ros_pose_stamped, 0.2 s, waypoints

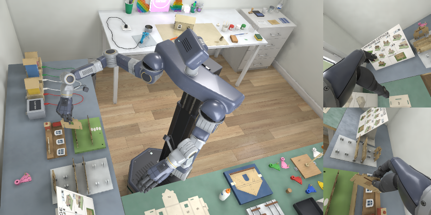R 511 -381 982, -3 3 -100, 73 69 0, 0, tips 15 39 124, 24 52 126, 6 53 125, -10 42 56, -22 42 51. L 450 221 1111, 18 -4 -98, -97 17 -18, 96, tips 15 12 123, 21 -106 124, 4 -106 125, -13 -107 122, -28 -104 102. Base. Camera 867 487 2147, -54 -40 -74, -72 68 17
right_pose: {position: {x: 0.5110, y: -0.3811, z: 0.9819}, orientation: {x: -0.397, y: -0.918, z: -0.008, w: 0.021}}
right_gripper: {position: 0.0000}
right_thumb: {thumb_x: 0.0148, thumb_y: 0.0387, thumb_z: 0.1243}
right_index: {index_x: 0.0235, index_y: 0.0524, index_z: 0.1259}
right_middle: {middle_x: 0.0062, middle_y: 0.0533, middle_z: 0.1251}
right_ring: {ring_x: -0.0099, ring_y: 0.0421, ring_z: 0.0562}
right_little: {little_x: -0.0221, little_y: 0.0421, little_z: 0.0508}
left_pose: {position: {x: 0.4500, y: 0.2207, z: 1.1107}, orientation: {x: -0.638, y: 0.764, z: -0.072, w: 0.057}}
left_gripper: {position: 0.0960}
left_thumb: {thumb_x: 0.0150, thumb_y: 0.0120, thumb_z: 0.1231}
left_index: {index_x: 0.0211, index_y: -0.1057, index_z: 0.1242}
left_middle: {middle_x: 0.0040, middle_y: -0.1062, middle_z: 0.1253}
left_ring: {ring_x: -0.0125, ring_y: -0.1069, ring_z: 0.1215}
left_little: {little_x: -0.0281, little_y: -0.1044, little_z: 0.1022}
base: {forward: 0.0000, left: 0.0000, turn_left: 0.000}

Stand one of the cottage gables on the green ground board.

right_pose: {position: {x: 0.4707, y: -0.4103, z: 0.9820}, orientation: {x: -0.323, y: -0.946, z: -0.006, w: 0.016}}
right_thumb: {thumb_x: 0.0160, thumb_y: 0.0497, thumb_z: 0.1206}
right_index: {index_x: 0.0225, index_y: 0.0460, index_z: 0.1232}
right_middle: {middle_x: 0.0059, middle_y: 0.0493, middle_z: 0.1233}
right_ring: {ring_x: -0.0099, ring_y: 0.0423, ring_z: 0.0561}
right_little: {little_x: -0.0218, little_y: 0.0421, little_z: 0.0506}
left_pose: {position: {x: 0.4499, y: 0.2210, z: 1.1105}, orientation: {x: -0.638, y: 0.764, z: -0.072, w: 0.057}}
